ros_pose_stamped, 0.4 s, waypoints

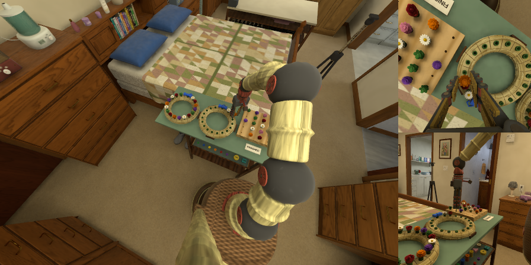R 640 102 915, 0 0 -100, -44 90 0, 29. Base. Camera 39 209 1717, 43 12 -89, 26 -97 0
pose: {position: {x: 0.6396, y: 0.1018, z: 0.9147}, orientation: {x: 0.226, y: -0.974, z: 0.000, w: 0.002}}
gripper: {position: 0.0286}
base: {forward: 0.0000, left: 0.0000, turn_left: 0.000}

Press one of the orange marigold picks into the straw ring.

pose: {position: {x: 0.6383, y: 0.1017, z: 0.8780}, orientation: {x: 0.226, y: -0.974, z: 0.000, w: 0.002}}
gripper: {position: 0.0231}
base: {forward: -0.0001, left: -0.0001, turn_left: 0.000}
